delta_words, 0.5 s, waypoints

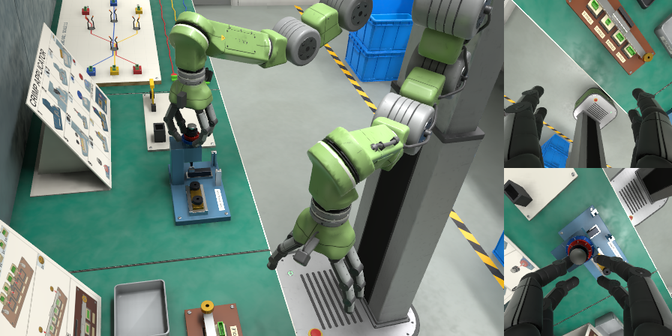R -95 711 998, -1 100 0, 92 1 -39, 32, tips 17 -28 148, 18 21 146, -18 22 147, -18 -22 146. L 154 684 567, 0 100 0, -82 0 57, 126, tips 18 74 147, 18 -74 147, -18 -74 147, -18 74 147. Base. Camera 1681, 4 62 78, 100 -7 0

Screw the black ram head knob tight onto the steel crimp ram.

R left 7 down 2 away 13 ccw 4 tipright 1 close 8t502507498i500500500m500499500r500501500 L up 1 away 1 tipaway 0 B500500500
